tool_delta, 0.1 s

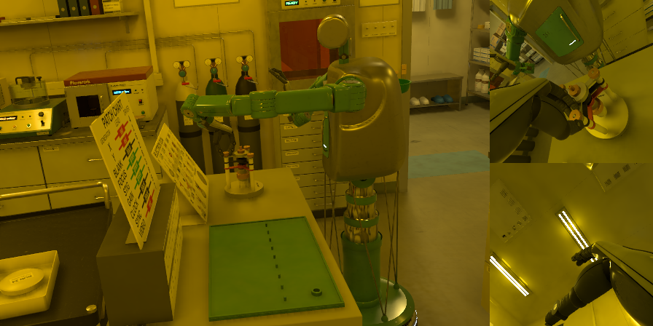R 72 354 2186, -93 -36 10, 36 -93 -4, 96, tips 15 -12 123, 21 106 124, 4 106 125. L -116 535 1773, 1 100 1, -83 1 -55, 15, tips 16 -32 123, 24 -63 125, 7 -62 125. Base. Camera 702, -2 31 95, 100 8 0

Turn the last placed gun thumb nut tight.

R500500500t500500500i500500500m500500500 L500499499499500494487t499498499i500502499m500501499
